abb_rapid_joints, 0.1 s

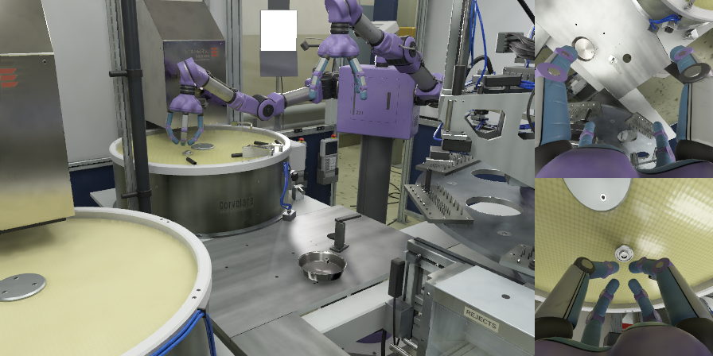R joints 72 27 47 68 -143 -1, 745 -570 307, 18 -3 -98, 79 60 12, 31, tips 0 -25 179, 25 0 179, 0 26 179, -26 0 179. L joints 116 -17 2 118 159 -163, 699 33 532, 0 0 -100, -37 -93 0, 195, tips 0 110 179, 110 0 179, 0 -110 179, -110 0 179. Camera 2177 558 732, -84 -44 -31, -47 88 1
T_ROB_R: MoveAbsJ [71.8,27.1,47.4,68.3,-143.4,-0.6], vmax, fine, tool0;
T_ROB_R: g_MoveTo 31.4;
T_ROB_R: Set_thumb [0.0,-25.4,179.1];
T_ROB_R: Set_index [25.5,0.1,178.7];
T_ROB_R: Set_middle [0.0,25.5,178.8];
T_ROB_R: Set_ring [-25.7,-0.2,178.9];
T_ROB_L: MoveAbsJ [115.5,-16.9,2.3,118.2,159.2,-162.5], vmax, fine, tool0;
T_ROB_L: g_MoveTo 195.4;
T_ROB_L: Set_thumb [0.0,109.8,178.8];
T_ROB_L: Set_index [109.9,0.0,178.8];
T_ROB_L: Set_middle [0.0,-109.9,178.8];
T_ROB_L: Set_ring [-109.9,0.0,178.8];

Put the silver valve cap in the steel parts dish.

T_ROB_R: MoveAbsJ [71.3,27.6,49.7,76.2,-152.7,6.5], vmax, fine, tool0;
T_ROB_R: g_MoveTo 31.8;
T_ROB_R: Set_thumb [0.0,-25.6,179.3];
T_ROB_R: Set_index [25.5,0.0,179.3];
T_ROB_R: Set_middle [0.0,25.9,179.0];
T_ROB_R: Set_ring [-26.0,-0.2,179.0];
T_ROB_L: MoveAbsJ [115.5,-16.9,2.3,118.1,159.3,-162.6], vmax, fine, tool0;
